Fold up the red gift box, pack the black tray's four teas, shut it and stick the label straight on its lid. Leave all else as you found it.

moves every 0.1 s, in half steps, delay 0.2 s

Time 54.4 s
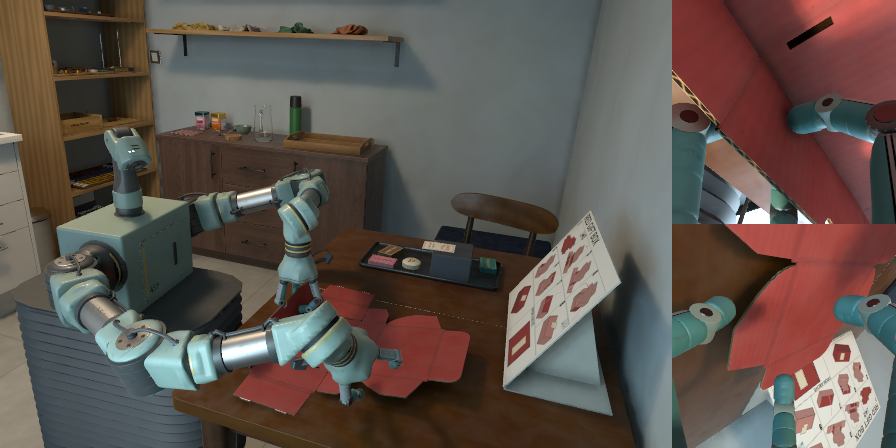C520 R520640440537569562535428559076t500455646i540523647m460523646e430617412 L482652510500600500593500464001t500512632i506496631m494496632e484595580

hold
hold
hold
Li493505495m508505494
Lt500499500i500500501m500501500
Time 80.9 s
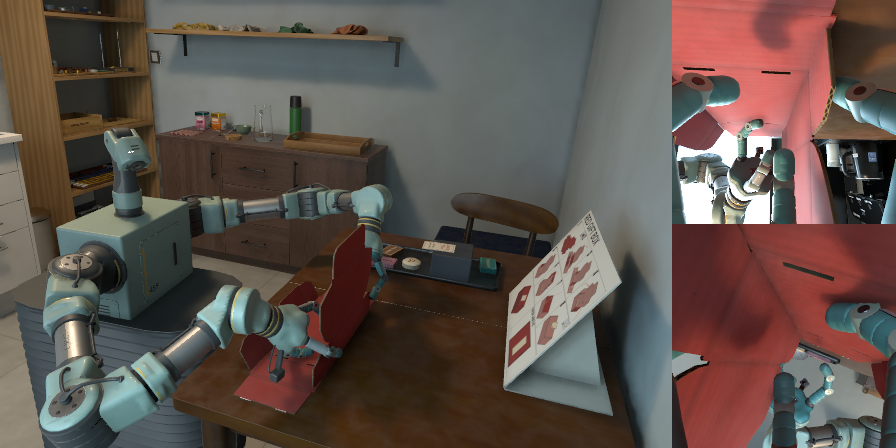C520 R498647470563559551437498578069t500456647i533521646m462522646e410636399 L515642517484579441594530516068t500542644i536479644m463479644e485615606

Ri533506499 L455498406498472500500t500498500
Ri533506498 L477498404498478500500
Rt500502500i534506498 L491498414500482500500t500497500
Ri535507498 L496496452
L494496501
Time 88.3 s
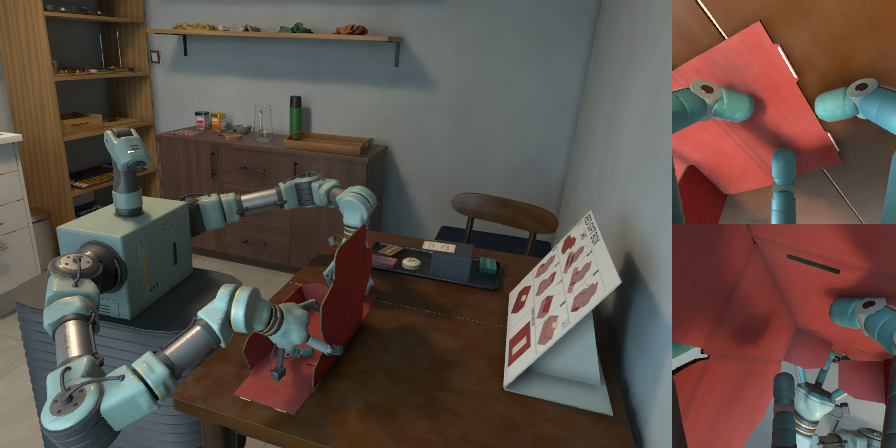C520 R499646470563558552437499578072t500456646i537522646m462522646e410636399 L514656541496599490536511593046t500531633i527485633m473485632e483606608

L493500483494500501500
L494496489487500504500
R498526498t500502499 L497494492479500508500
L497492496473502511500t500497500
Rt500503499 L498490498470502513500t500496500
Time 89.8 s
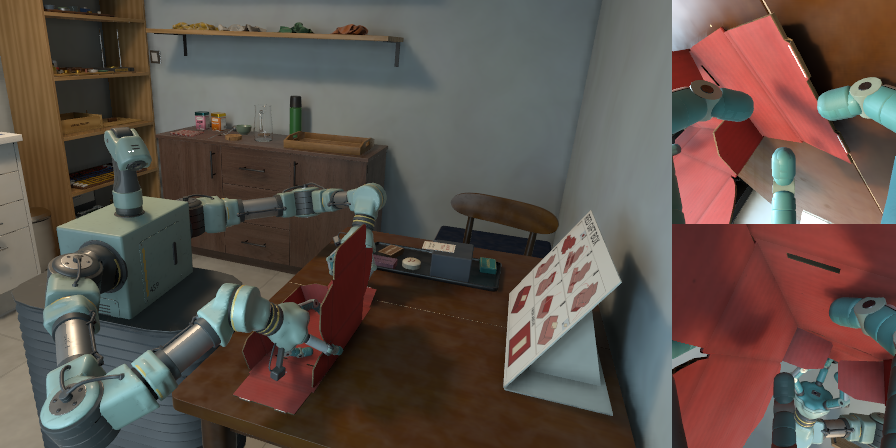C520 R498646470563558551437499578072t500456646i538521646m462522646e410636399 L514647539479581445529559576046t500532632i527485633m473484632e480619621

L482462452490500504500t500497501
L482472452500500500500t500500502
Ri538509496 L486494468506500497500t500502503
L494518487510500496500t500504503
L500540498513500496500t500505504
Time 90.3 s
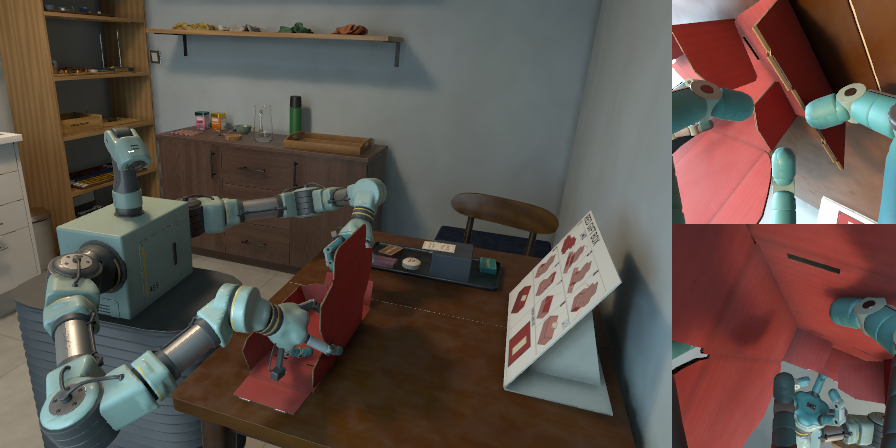C520 R498646470563558551437499578072t500456647i538521646m462522646e410636399 L511639532477576439527565571041t500524630i527485633m473484632e481618618

L500556500515500495500t500508505
L496560490515502495500t500511507
L493560481513502496500t500514510
L489544471t500515512
L490502477500500500500t500506503
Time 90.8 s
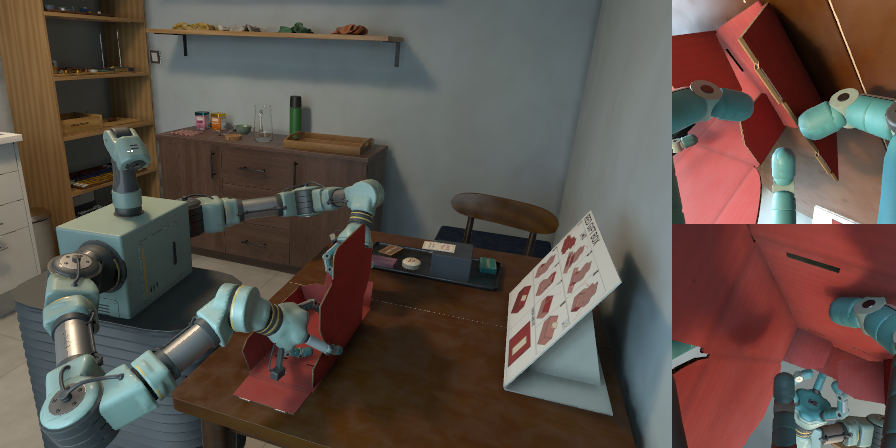C520 R498646470563558551437500578072t500456647i538521646m462522646e410636399 L511645533480582446530557576042t500525629i527485633m473484632e481617617

L491468483494500501500t500499499
Rt500501500 L491448483492500503500t500497498
Ri537509496 L489436473496500501500t500495498
L483430460504500497500t500496498
L476430443515500493500t500496498
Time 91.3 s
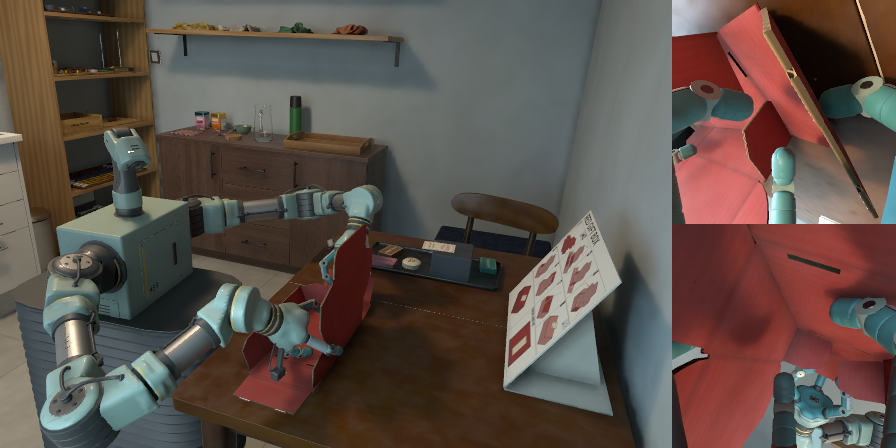C520 R498646470563558551437499578072t500456647i537522646m462522646e410636399 L509645528479582446530558576047t500534634i527485633m473484632e482618614

Ri537509497 L471434428527500489500
L468448418536500486500
L468462418540500483500
L473470452530508475500t500498499
L480472491517518469500
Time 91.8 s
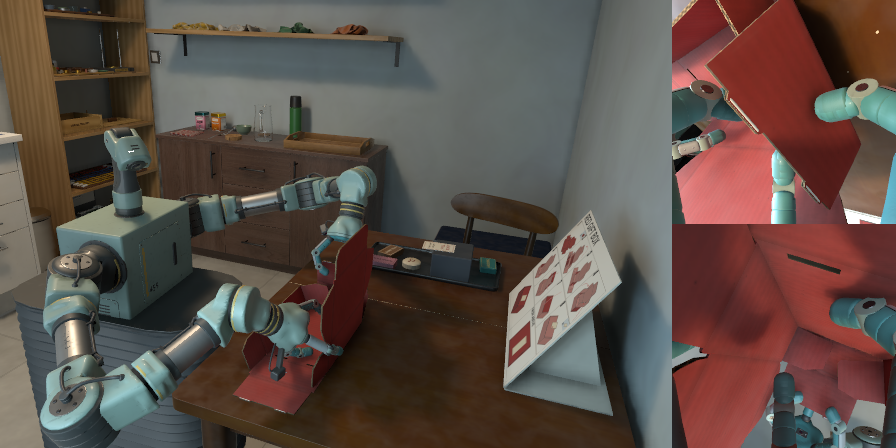C520 R498646470563558551437499578072t500455647i537522646m462522646e410636399 L505633517484589458533545583046t500531632i527485633m473484632e484606602

L486470527504526463500
Rt500502500 L489468542498530462500t500499500
L490468548495530460500
Rt500503500 L493468552495530460500t500500501
L505476574490524465500
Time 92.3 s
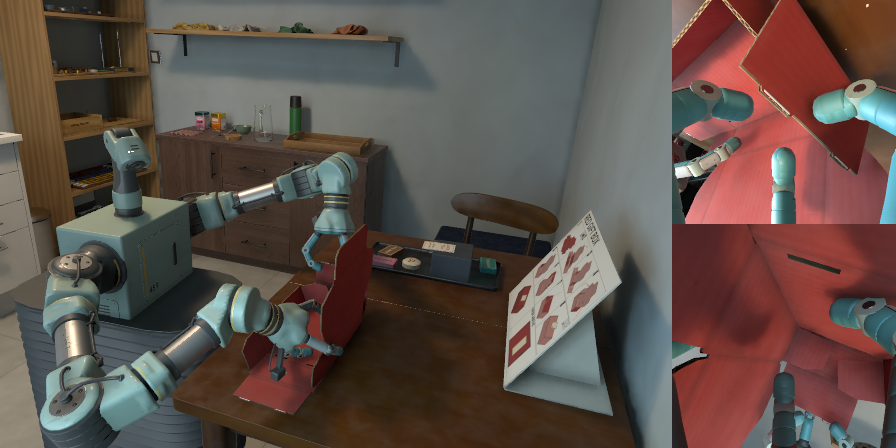C520 R498646470563558552437499578072t500455647i537522646m462522646e410636399 L502628517499594467551529581045t500530632i527485633m473484632e483596598

Ri537508497 L517488599485518472500t500501501
L527504623478510479500
L531520633473504484500t500501500
Rt500502500 L522550626469498487500
L506582607465492486500
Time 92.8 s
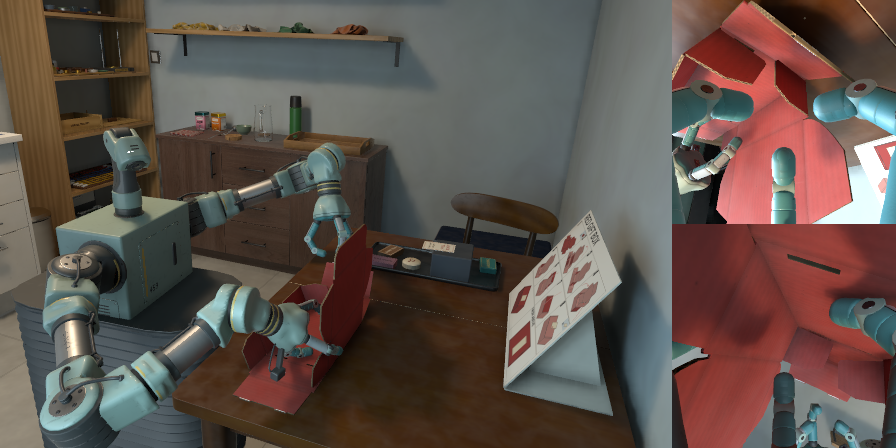C520 R498646470563558552437499578071t500456647i537522646m462522646e410636399 L505625533514589458567523570045t500530633i527485633m473484632e478597617

L485610566463486484500e424616627
Rt500502499 L470618525463482484500e430604599
L467588500472486489500
L476550492
hold
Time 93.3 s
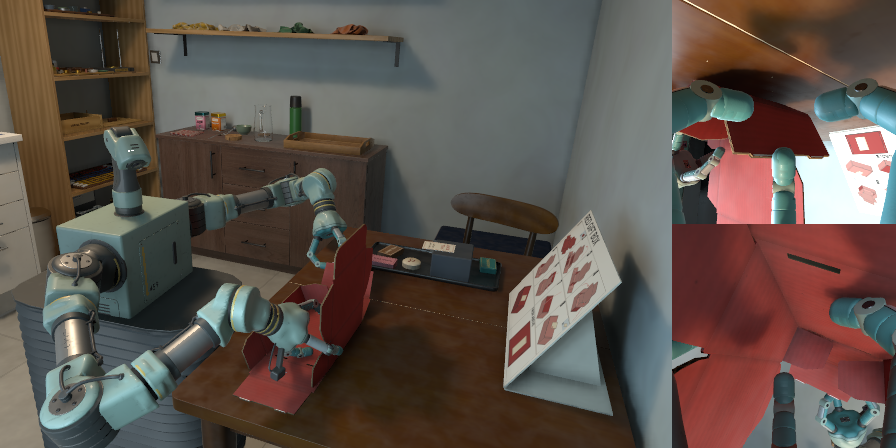C520 R498646470563558551437499578072t500456647i537522646m462522646e410636399 L505642548526575440565532569046t500531633i527485633m473484632e465618644

Rt500501500
hold
hold
Ri538509496 L476502478496492499500t500503502i503498502m497498502
L453502453491484495500t500504503i504498503m496498504
L441496429486480492500t500504503i503498503
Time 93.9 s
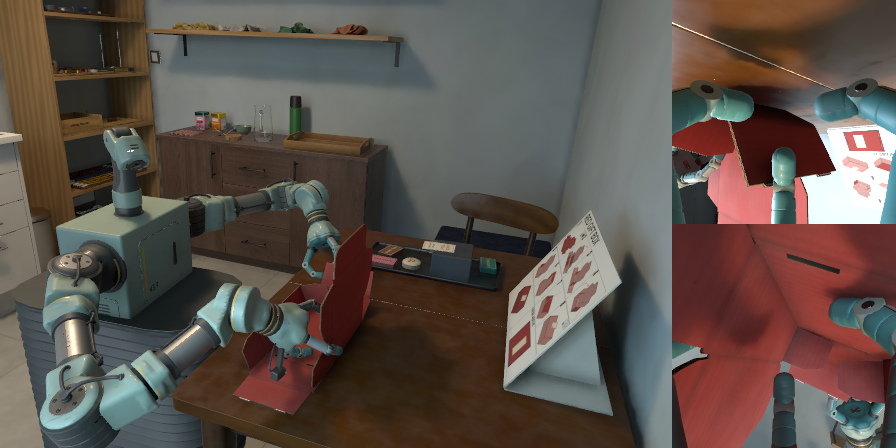C520 R498646470563558552437499578072t500456646i537521646m462522646e410636399 L503646548529571436564535568046t500531633i527485633m473485632e461622648

L445484414484480491500t500502502m497499503
Rt500502500 L452476409486484492500m499499502
L460470411491488495500
L472470420e559478417
L486474429m501498500e550476422
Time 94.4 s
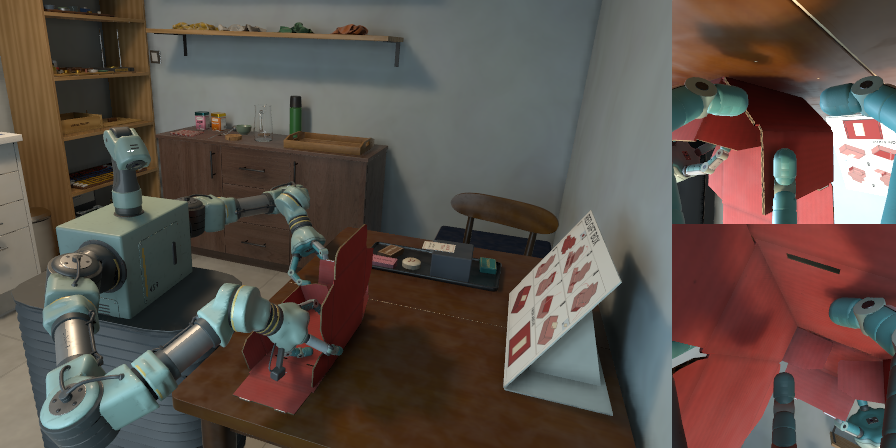C520 R498646470563558551437499578072t500455646i537521646m462522646e410636399 L494645536539565435558538573054t500535636i530483636m468483637e467624641

L500480439e538478439
L511488447t500499499m500498500
Ri538510496 L510498452502500502500i499498500m501499498
Ri538510496 L506506450505502503500t500498498i499495499m503501496
L498516452509502505500t500498499i498494499m502501499
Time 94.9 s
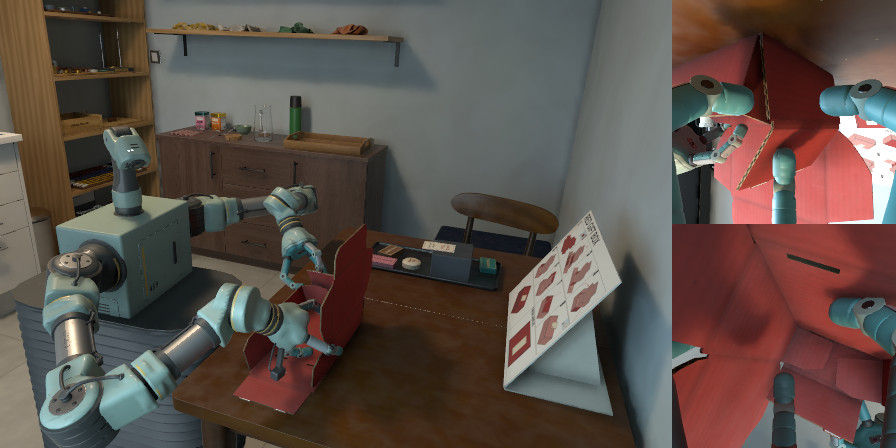C520 R498646470563558551437499578072t500455647i537521646m462522646e410636399 L492640523542564435556539574051t500535636i529488634m470483637e476620628

L494524454512504508500t500496499i492496499m505502499
L497532468516506509500t500497500i492499499m504502501
L501536482520510513500
L505540493527514514500
Ri537511496 L508540499529514515500
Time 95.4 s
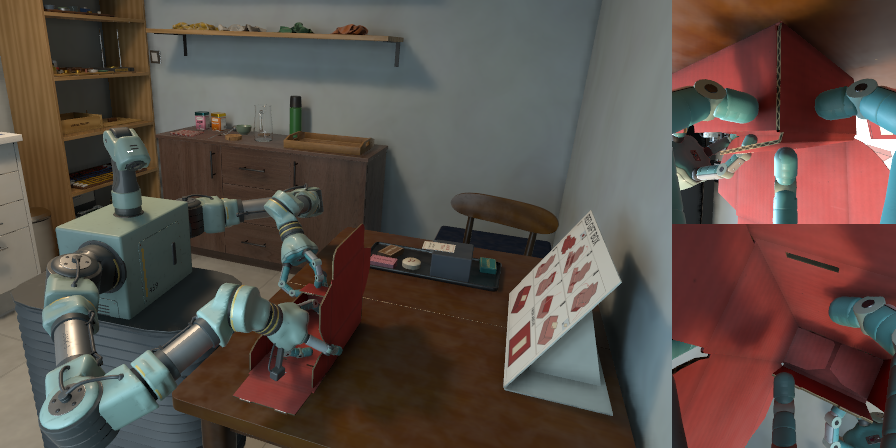C520 R498646470563558551437499578072t500455647i538521646m462522646e410636399 L491643515538569438556537574044t500531634i524488630m472486634e481618618

L509532503524510512500
Ri537512496 L507522503
L507512503507502505500
hold
hold
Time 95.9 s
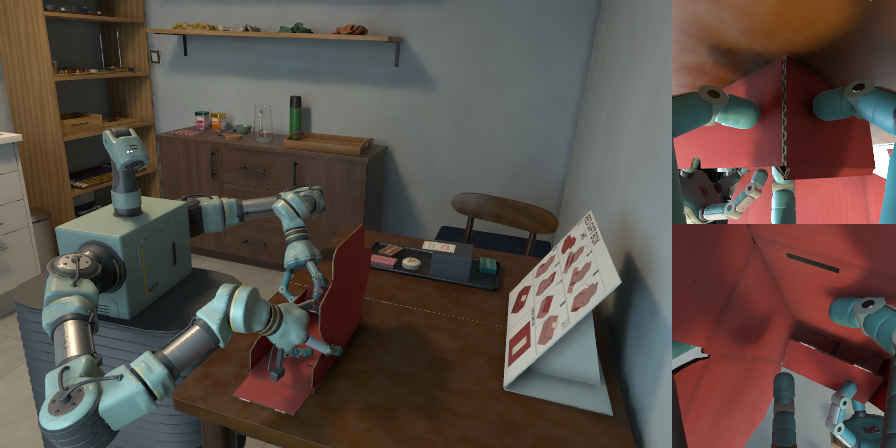C520 R498646470563558551437499578072t500456647i538521646m462522646e410636399 L491649514527580446560530575043t500530634i522486630m473484635e482616614

hold
hold
Ri538512496 L505512503511502504500i497503500
L503520506522506510500
L503524504531508515500
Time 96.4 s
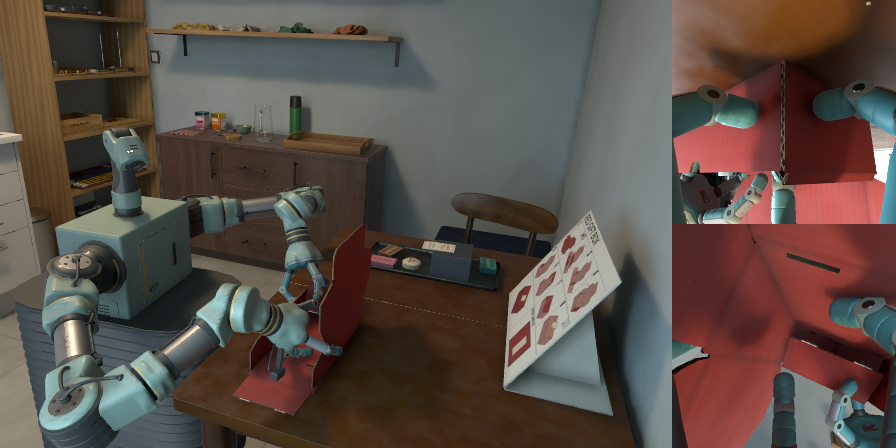C520 R498646470563558551437499578072t500456647i538521646m462522646e410636399 L491649514526581447560530575042t500530634i522486630m473484635e482616613

L501526504533508517500
L501522504531504515500m503502499
Rt500502501 L497520507529502513500t500499500i497503499m504503499
L498512511524498510500t500495496i493504498m507505494
L496508513522496508500t500494496i493504498m507505494
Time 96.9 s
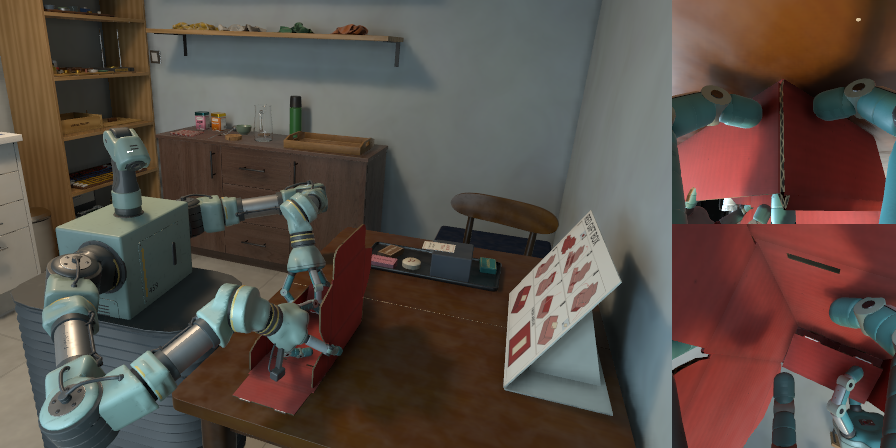C520 R498646470563558551437499578072t500456647i537522646m462522646e410636399 L491653515517590461561522576041t500530634i521488631m474484635e484612607

Rt500502500 L494500515517494507500t500493496i491505498m509506494
L495494517515492507500t500495498i492505497
Rt500502499i538511495 L495488517512492508500t500496499i492505497m508506496
L496486515511492506500t500497499i493505496m509507495
Rt500501499 L498488513t500497499i494504496m509508494
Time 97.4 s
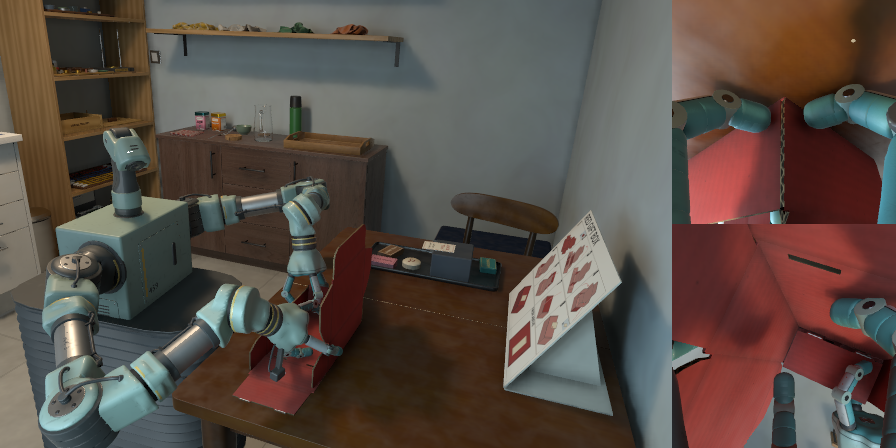C520 R498646470563558551437499578072t500456647i537522646m462522646e410636399 L489655517512596474558514580028t500523630i515491630m478485631e485607602

Lt500495499i492504496m511510494
Lt500495499i492504496m512511493
Ri539511495 Lt500495499i492504496m512511493
Ri539510495 Lt500495498i491504495m512511492
Rt500499500 Lt500495498i491504494m512511492
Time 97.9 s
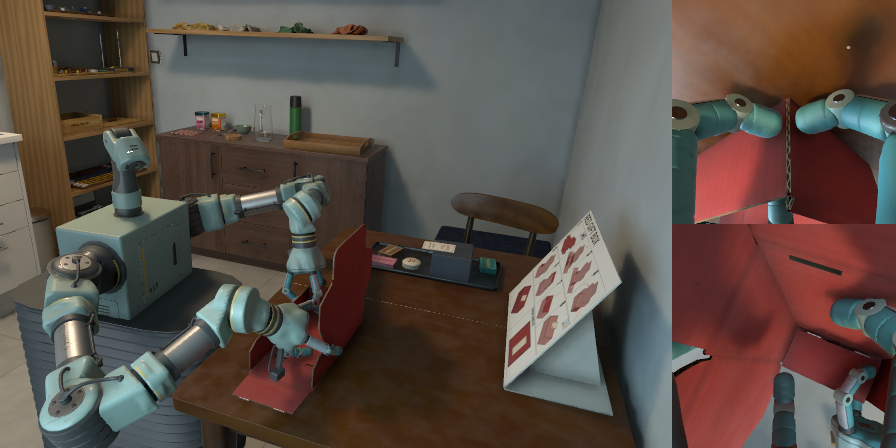C520 R498646470563558552437499578071t500457646i537523646m462522646e410636399 L489653518510597480556511582017t500517629i509496628m482486631e484604600

Li490505493
Lt500494497m511512491
Ri540510495 L503498506i489506492m511512491
L503494506t500493496i488506491m512512490
Ri540509495 L503492506i488507490
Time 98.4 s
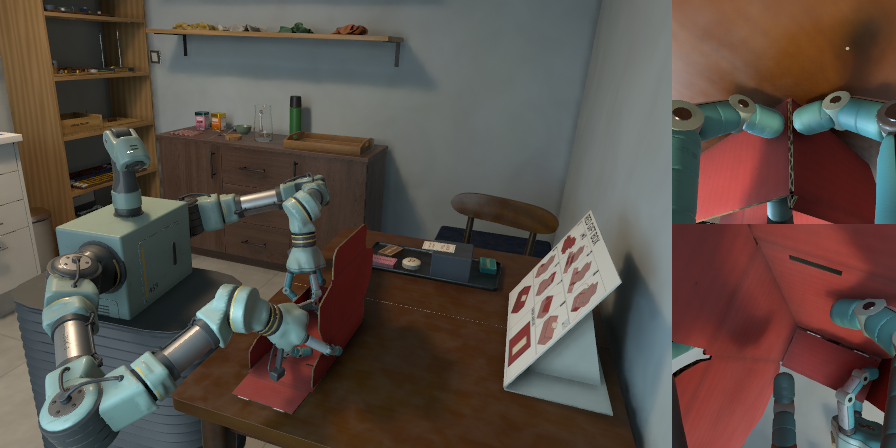C520 R498646470563558551437499578072t500456646i537523646m462522646e410636399 L489653518511597480555511582014t500516629i508496629m485487631e484604600

Lt500492495i488507489m512512489
L503492504t500491494m512513489
Lm513513488
Lt500491493i490504492m514513487
hold
